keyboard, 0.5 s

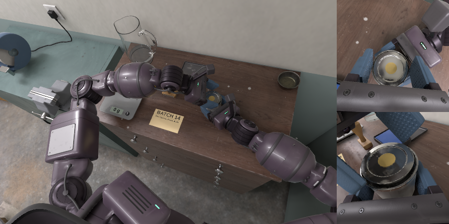R 38 728 372, -54 26 80, 83 1 56, 71. L 40 666 374, 76 64 -9, -13 1 -99, 69. Camera 1713, -16 89 43, 98 18 0

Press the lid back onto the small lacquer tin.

R> x10 L> z10
